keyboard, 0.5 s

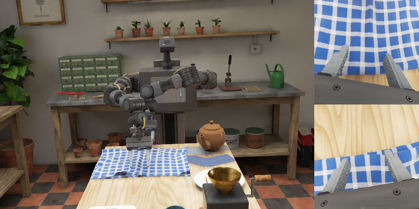R -105 593 1323, 1 78 -63, -100 0 -3, 62. L -94 592 1590, -15 77 -63, -98 0 22, 62. Camera 1501, -1 24 97, 100 5 0

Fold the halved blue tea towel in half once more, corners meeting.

R> d1 f27 w1 L> f27
